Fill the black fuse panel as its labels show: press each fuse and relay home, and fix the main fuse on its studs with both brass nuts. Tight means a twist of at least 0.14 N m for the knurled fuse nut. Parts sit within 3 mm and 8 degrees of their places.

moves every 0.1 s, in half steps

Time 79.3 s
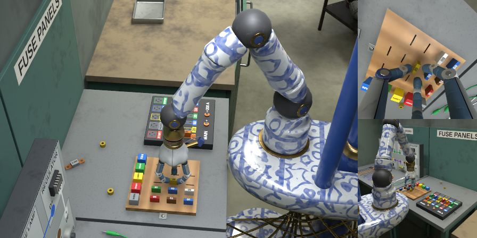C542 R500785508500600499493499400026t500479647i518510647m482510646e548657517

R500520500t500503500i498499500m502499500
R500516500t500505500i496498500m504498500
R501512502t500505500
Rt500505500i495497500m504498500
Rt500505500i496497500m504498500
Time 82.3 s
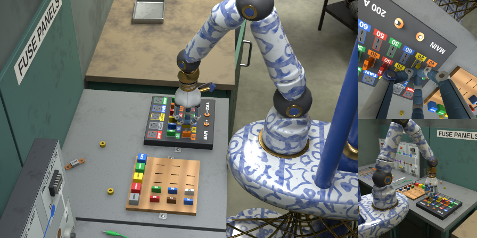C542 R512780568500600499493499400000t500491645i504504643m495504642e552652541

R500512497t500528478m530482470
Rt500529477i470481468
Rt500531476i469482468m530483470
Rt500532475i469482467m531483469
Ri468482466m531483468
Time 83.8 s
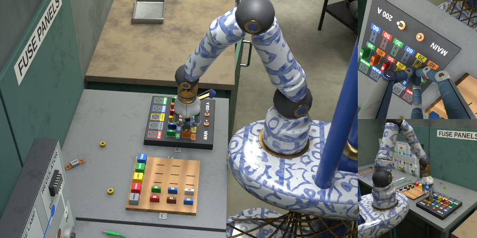C542 R511780565502597525493525403000t500489645i504502642m495502641e551653528

R500506486528500497500e486520419
R500506486526500499500e487526416
R498506487523500498500e490528424
R500506490520500498500e492528437
R499506491516500498500
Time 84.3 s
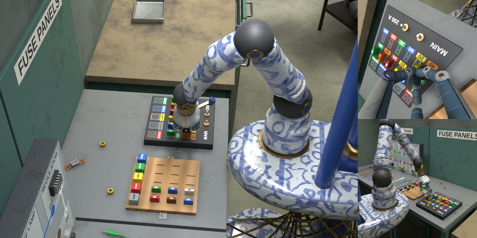C542 R511781562504589545494545411000t500489645i504502642m495502641e549659508

R498506494512500499500
R499504496507500500500
hold
hold
R500504500
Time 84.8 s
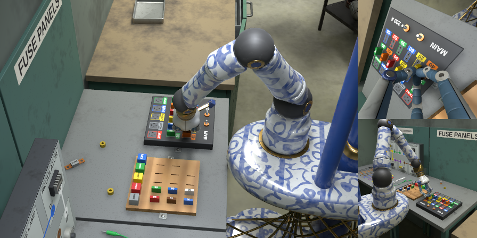C542 R511781562504587549494550413000t500489645i504502642m495502641e549661503

hold
hold
R499502498503500500500
R500500497506500501500
R500498497507500503500
R500498497506500501500
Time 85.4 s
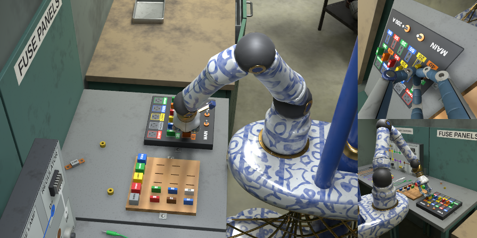C542 R511780561503585553494553415000t500490645i504502642m495502641e549662500

hold
hold
hold
R501498502500502500500
R501496504500504500500
R501496509
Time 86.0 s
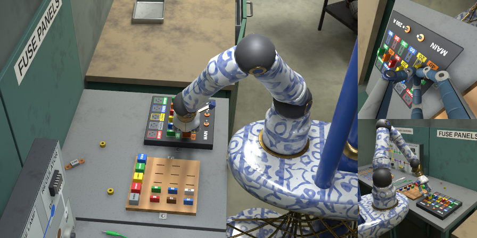C542 R511780562504584553493553416000t500490645i504502642m495502641e549663499

R504498512
R504500512
R503500510
R502502506
R501502504
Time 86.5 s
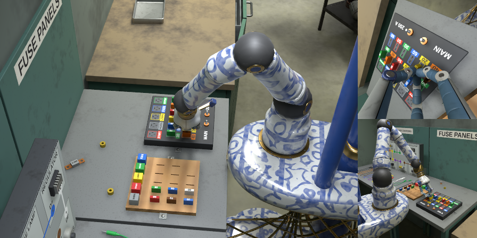C542 R512780564504585553492553416000t500490645i504502642m495502641e549662501

R501502502
R500504500
R500504500
R500504500
R500504500
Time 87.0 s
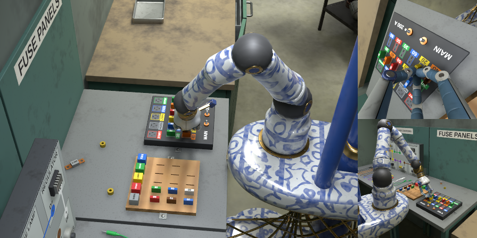C542 R512781565504584553492554416000t500490645i504502642m495502641e548663500

R500504500
hold
hold
R500504500
R501506502
R501506502
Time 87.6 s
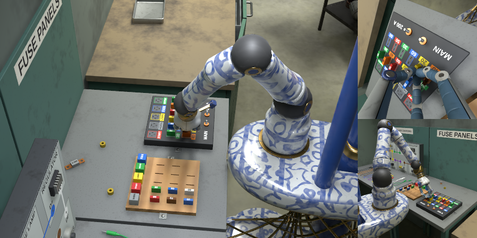C542 R512782565504584554493554416000t500490645i504502642m495502641e547664500

R500506500
R500506500
hold
hold
R498500501t500533474i468482466m531483468
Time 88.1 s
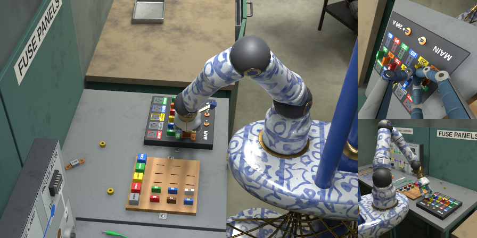C542 R512782565504584554492554416000t500489645i504502642m495502641e547664500

R498498501t500524482i476487478m524488480
Rt500505495i496498496m504499497
R500496500t500491501i512508504m488508505
R501494502494500499500t500489502i514509505m487509506
R501494504486500500500
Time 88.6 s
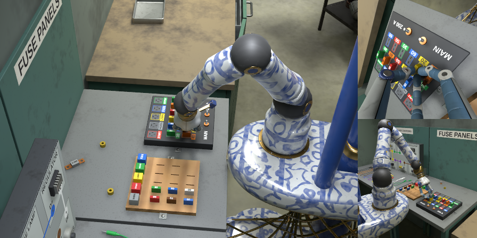C542 R512782565504585552493552415013t500483645i512507644m488507644e547663502

R500494507477500502500m494504502
R500494507470500502500
R499494508462500502500
R497496510461498503500
R497500510461498503500
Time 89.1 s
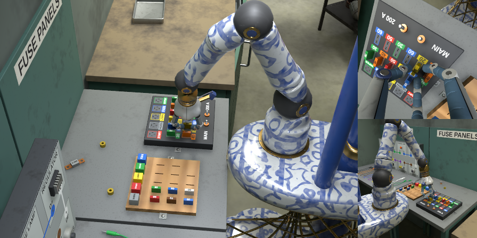C542 R512781566502596526492526404027t500478647i518511647m482511646e550654526

R499504508462500502500
R499504508468500503500
R499504506475500503500
R501504504484500502500
R500504503490500500500
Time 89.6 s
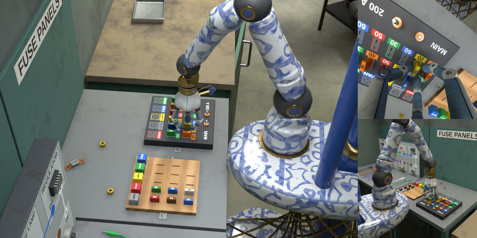C542 R511782567500600502492502400027t500478647i518511647m482511646e551653542

hold
hold
hold
R501500502498500501500
R501502502
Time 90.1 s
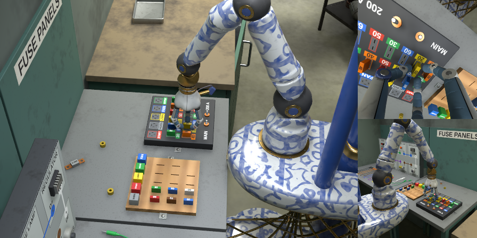C542 R511782567500600499493499400027t500478647i518511647m482511646e551653543

R500504500
R502504499497498500500
R500504500
hold
hold
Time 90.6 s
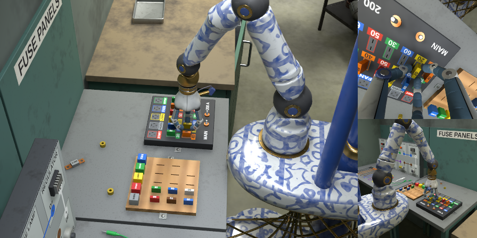C542 R511783567500600498493498400027t500478647i518511647m482511646e550653544

Rt500504500i498498500m502499500
Rt500506500i496497500m504498500
Rt500506500i495497500
Rt500506500i495498500m504497500
Rt500506500i495498500m504497500
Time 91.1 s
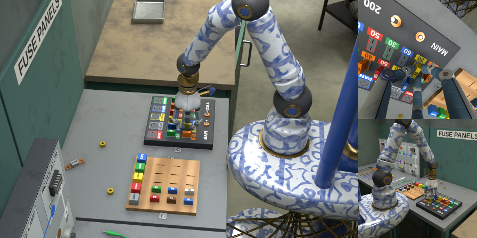C542 R511783567500600498493498400015t500485647i514508647m486508647e550653544

Rt500501500i495497500m504497500
Rt500500499i495496500m501500500
Ri494496499
Ri494496499
Ri494495499m499500500
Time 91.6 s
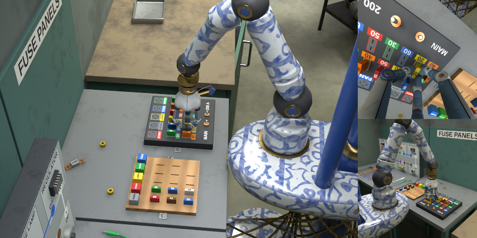C542 R512783567500600498493498400011t500484647i508506648m487508647e550653544

Rt500516492i482488487m518489489
R500500500t500529482i468480469m533481473
Rt500538471i462475452m539477458
Ri464476455m536478460
hold
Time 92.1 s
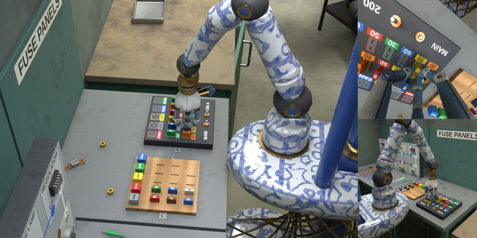C542 R511784567500600498493498400002t500487646i503505645m494505644e550654544

R500504500
R500510500t500536473
R502514499t500535473m535478461
R502518499
R502522499
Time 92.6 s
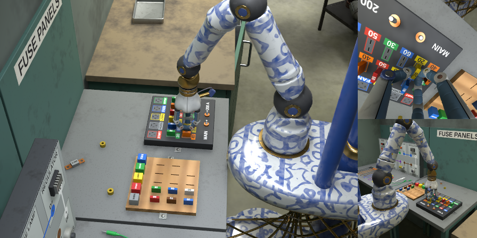C542 R512786567500600498493498400002t500487645i503505645m494506643e549654545

R500520500
R500518500
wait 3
R499508498
R499500498
R500496500
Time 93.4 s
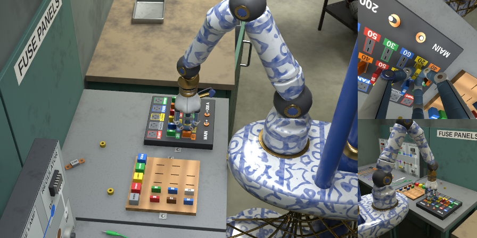C542 R512786568500600498493498400002t500488645i503506645m494506643e548654545

R500494500
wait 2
Rt500519489i478485481m521487484
Rt500501500i499500500m501500500
Rt500499500i501500500m499500500
Rt500499499i501500499m499500499
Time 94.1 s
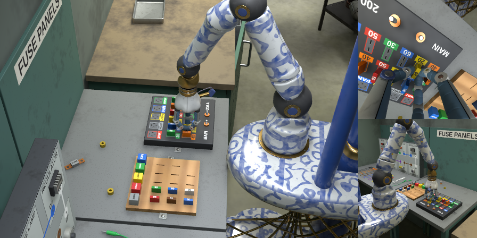C542 R512785567500600498493498400006t500485646i505507647m492507645e549654545

Rt500499499i501500499m499500499
Rt500498499i501500499m499500499
Rt500493500i510504500m494502501
Rt500492501i514505500m491503502
Rt500495501i513504500m491503502
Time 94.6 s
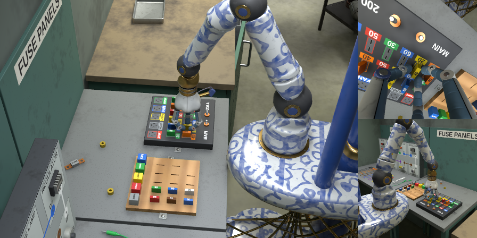C542 R512785568500600498493498400023t500478646i515511646m486510645e549654545

Rt500500501i506501501
hold
Rm499500501
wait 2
R500494500
R500484500
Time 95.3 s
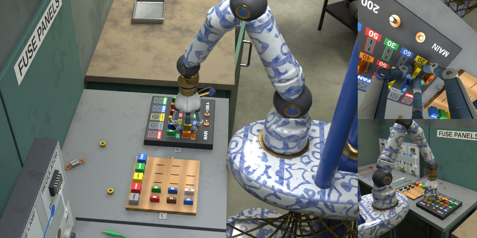C542 R512784568500600498493498400027t500479647i519511647m481511647e549654545

R499474496
R498464487
R496464466
R489472437
R486484414
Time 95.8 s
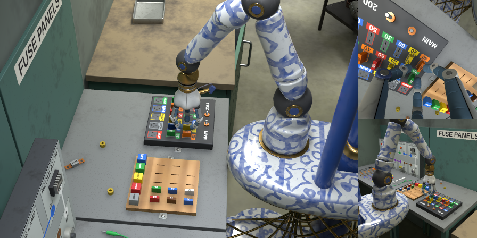C542 R510776560500600498493498400027t500479647i519511647m481511647e556650540

R483492404e508496460
R483498400500500500500
R482500395
R483500397500500500500
R483500397
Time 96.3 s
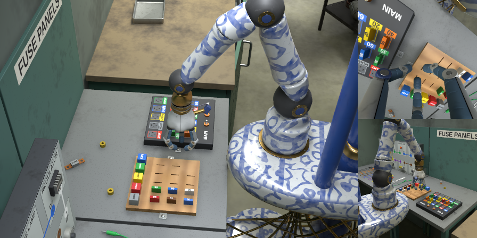C542 R506776533500600499493499400027t500479647i519511647m481511647e557650529

R481500398
R481500398
R484502401500500500500
R486508407
R488518425
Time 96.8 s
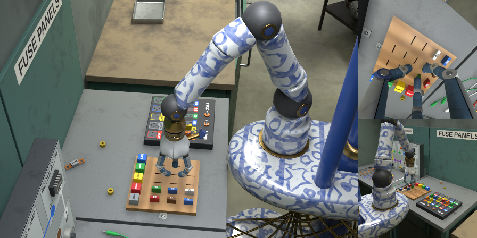C542 R501776506500600499493499400027t500479647i519511647m481511647e554653519

R492526454e478518466
R494528477
R497524492
R500518500
R501510502
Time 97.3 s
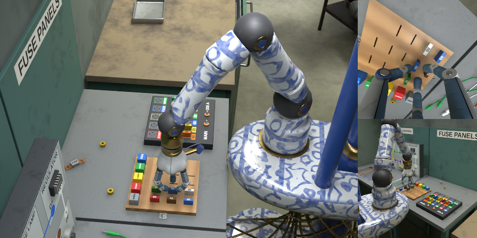C542 R500783499500600499493499400027t500479647i519511647m481511647e549657513

hold
hold
R500500500
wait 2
R500506500
R500514500
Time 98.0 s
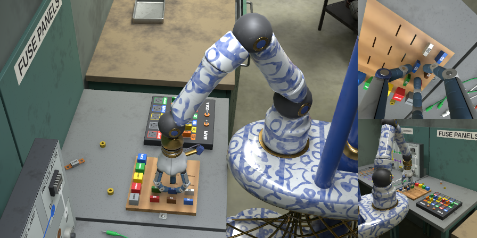C542 R500784499500600499493499400027t500479647i519511647m481511647e548657513

R500518500
R501518502t500503500i498498500m503498500
R503516500t500505500i496497500m505497500
R500512500t500505500i496497500
Rt500505500i495497500m505497500
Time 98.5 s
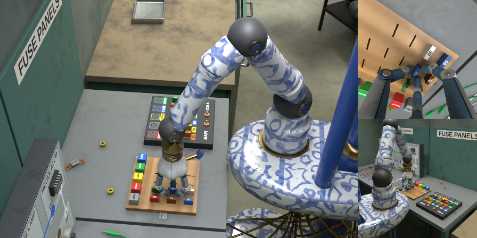C542 R500788499500600499493499400019t500483647i516509647m485509647e545659512

R500502500t500505500i495497500m505497500
Rt500505500i495497500m505497500
Rt500500499i495497499m501499499
Rt500499499i494496499
R500498500i494496499
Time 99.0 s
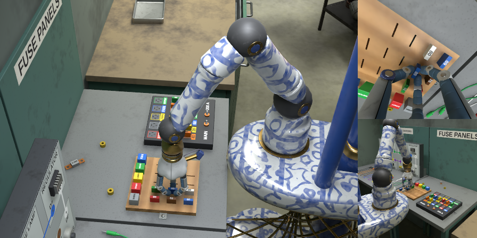C542 R500789499500600499493499400012t500484647i510507647m488507647e545659512

R500488500t500509496i492495495m510494495
R500476500t500525487i476485481m527484481
R500456503t500535475i466478463m537478463
R501440509t500537472i464477457m536477459
R505440524m535477459
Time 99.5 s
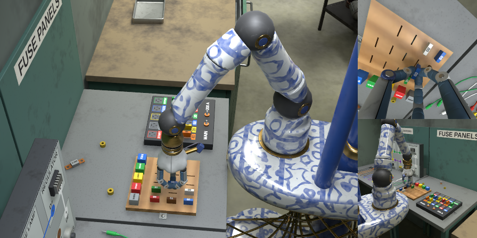C542 R500780500500600499493499400002t500488646i505506645m495506644e551655515

R507452544t500535473
R511470571
R513488591
R517498603
R518500608
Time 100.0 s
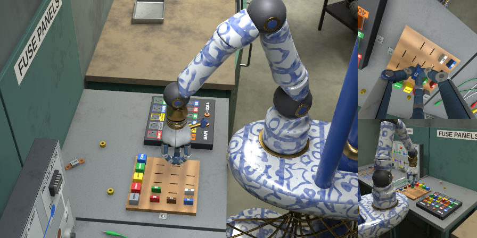C542 R503773519500600498493498400002t500488645i505506645m495506644e558650525

R519500609
R516500609
R516500609
R516500609e499500526
R518500608
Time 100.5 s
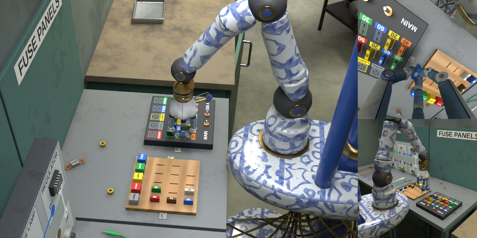C542 R508773549500600498493498400002t500488645i505506645m495506644e559649535

R517500606
R517502606
R514508596
R511522568
R506532540
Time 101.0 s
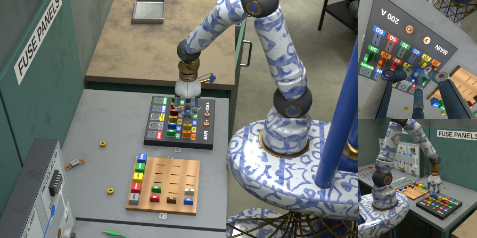C542 R512775574500600498493498400002t500488645i505506645m495506644e555651544

R502530516
R501524504
R500516500
R499510498500502500500
hold
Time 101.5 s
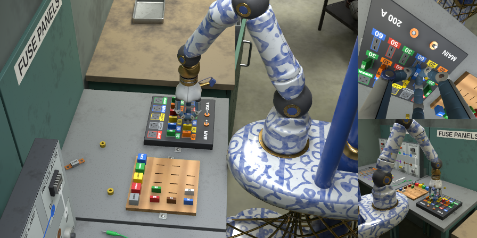C542 R512781576500600499493499400002t500488645i505506645m495506644e550653546

R500500500
hold
hold
R502502499501500502500
R502506499504500502500
R502508499504500502500
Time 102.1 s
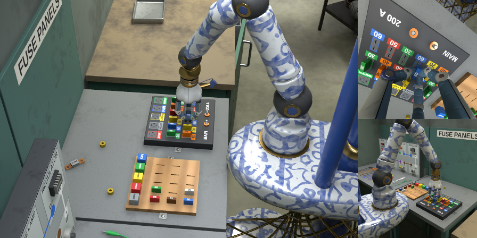C542 R512782576499600501493501400002t500488645i505506645m495506644e550653546

R500508500
R501506502
hold
R500502500t500534474
R500502500
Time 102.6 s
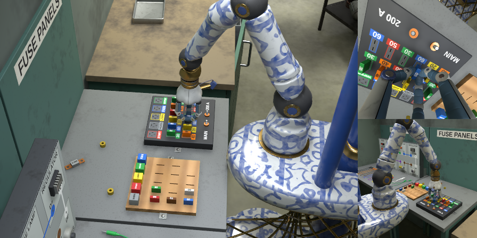C542 R513783576499600501492501400002t500488645i505506645m495506644e549654546

hold
hold
R500508500
R500514500
R500520500
R500522500
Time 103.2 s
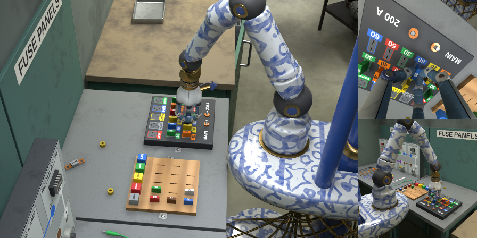C542 R513785576499600501493501400002t500488645i505506645m496506644e548655547

R500524500m535476460
R502520499
R502522499
hold
Ri465476459
hold
R502512499
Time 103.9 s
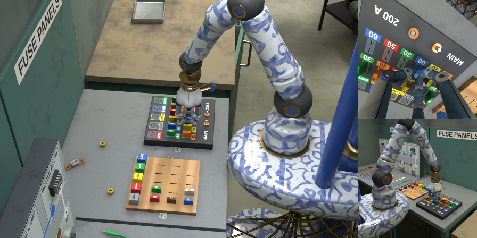C542 R512786577499600501493501400002t500489644i504507644m496507644e547655547

R502504499
R502500499
R502498499
Ri465476458
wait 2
Rt500519489i479485482m521486483
Rt500499500i499500500m501500500
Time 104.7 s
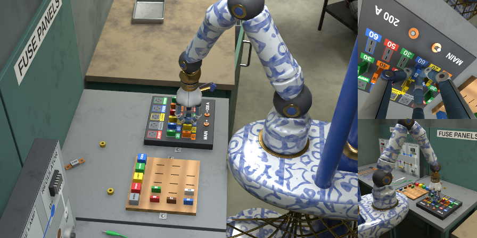C542 R512786576499600501493501400003t500488645i505507645m495507644e548655547

Ri501500500m499500500
Rt500499500i501501500m499501500
Rt500499499i501500499m499500499
Rt500499499i501501499m499501499
Rt500493500i508503500m492503501
Rt500491501i509503501m491503502
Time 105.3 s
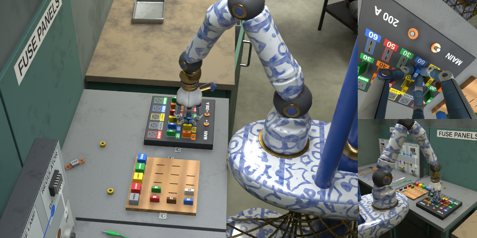C542 R513786576499600501493501400015t500481645i511510645m490510645e548655547

Rt500493501i509502501m491502502
Rt500499501
Ri503500501m497500501
hold
Rm499500500
Rm499500500
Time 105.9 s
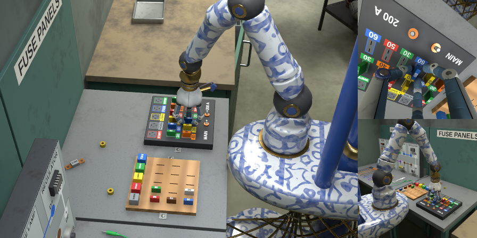C542 R513786576499600501493501400026t500478646i518511647m482511647e548655547

R500494500
R500482500
R498470494e519488479
R493458483
R484460457
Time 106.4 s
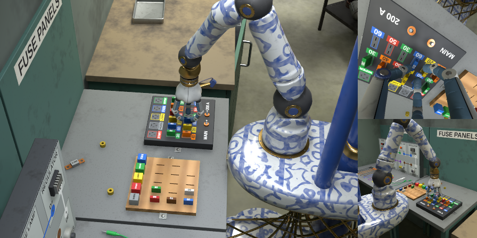C542 R512778574499600501492501400027t500478646i518511647m482511647e552652543

R476472429
R469484404
R465492392499500498500
R464498391
R463500393497498500500
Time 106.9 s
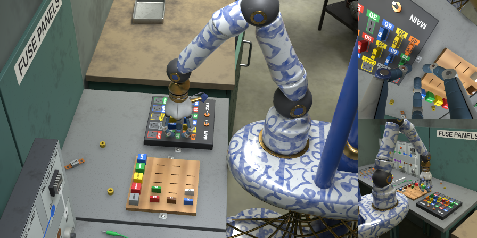C542 R503775547500600501493501400027t500478646i518511647m482511647e555651533

R465500392
R463500393
R463500393497500500500e482514454
R465500392
R464502391
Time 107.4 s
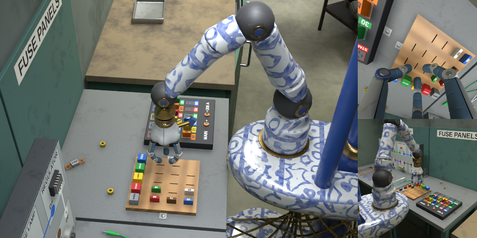C542 R493775518500600500493500400027t500478646i518511647m482511647e550654522

R463506393
R468514410
R479524436
R489528464
R495528486
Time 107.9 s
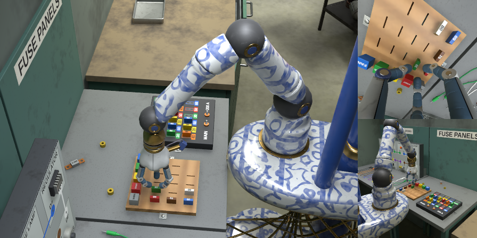C542 R487781500500600500493500400027t500478646i518511647m482511647e544660512

R499522498
R501512502
R501506502
hold
hold
hold
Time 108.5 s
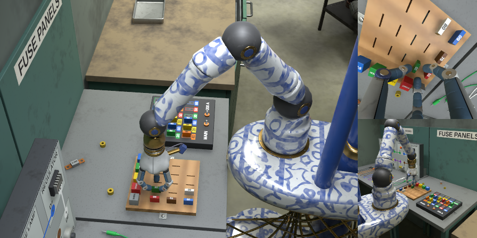C542 R487783500500600499493499400027t500478646i518511647m482511647e542662511

R500506500499500498500
R500514500
R500518500
R500518500t500502500i497498500m502498500
R500516500t500505500i495497500m504497500
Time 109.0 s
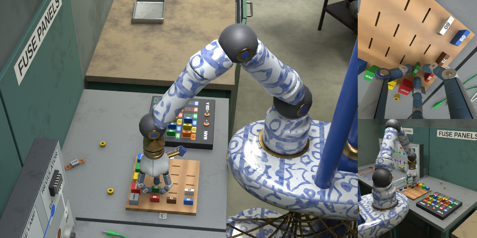C542 R487787500501600499493499400026t500479646i518511647m482511647e540664511

R500512500
Rt500505500i495497500m505498500
Rt500505500i495497500m505498500
R500500500t500505500i495497500m505498500
Rt500499500i499499500m505497500
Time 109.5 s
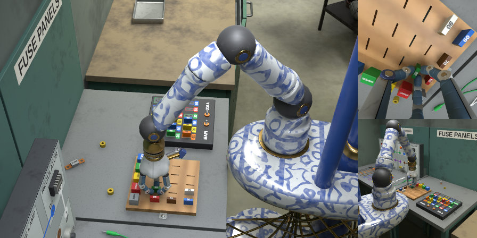C542 R487788500501600499493499400012t500485647i511507648m488508647e539664511

Ri500499499m505496499
R500498500m505496499
R500490500
R501476502t500516492i481489488m517490488e516488498
R502456503t500530482i467481472m530481472
